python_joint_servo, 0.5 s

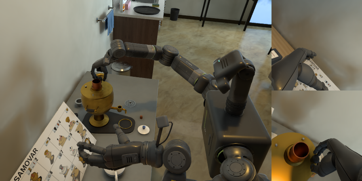R joints 112 45 -89 75 73 -76 41, 657 -310 284, -1 0 -100, 98 -17 -1, 33, tips 15 23 124, 24 70 126, 6 71 125, -10 40 65, -22 39 59. L joints 66 46 -8 135 41 -97 117, 491 242 465, 73 -64 -24, -66 -75 -1, 96, tips 15 12 123, 21 -106 124, 4 -106 125, -13 -107 122, -28 -104 102. Torso joints 196. Base. Camera 362 611 921, 8 -80 -60, -99 -14 6
right.servo_j([1.961, 0.781, -1.550, 1.303, 1.276, -1.320, 0.715])
right.gripper.move(0.033)
right.move_thumb(0.015, 0.023, 0.124)
right.move_index(0.024, 0.070, 0.126)
right.move_middle(0.006, 0.071, 0.125)
right.move_ring(-0.010, 0.040, 0.065)
right.move_little(-0.022, 0.039, 0.059)
left.servo_j([1.156, 0.797, -0.135, 2.364, 0.711, -1.687, 2.037])
left.gripper.move(0.096)
left.move_thumb(0.015, 0.012, 0.123)
left.move_index(0.021, -0.106, 0.124)
left.move_middle(0.004, -0.106, 0.125)
left.move_ring(-0.013, -0.107, 0.122)
left.move_little(-0.028, -0.104, 0.102)
torso.move(0.196)
base.move(0.000, 0.000, 0.000)

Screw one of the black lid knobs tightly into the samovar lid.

right.servo_j([1.882, 0.807, -1.412, 1.163, 1.564, -1.231, 0.008])
right.gripper.move(0.008)
right.move_thumb(0.016, 0.038, 0.121)
right.move_index(0.023, 0.059, 0.124)
right.move_middle(0.006, 0.061, 0.123)
right.move_ring(-0.010, 0.041, 0.064)
right.move_little(-0.021, 0.039, 0.057)
left.servo_j([1.157, 0.797, -0.136, 2.365, 0.711, -1.688, 2.038])
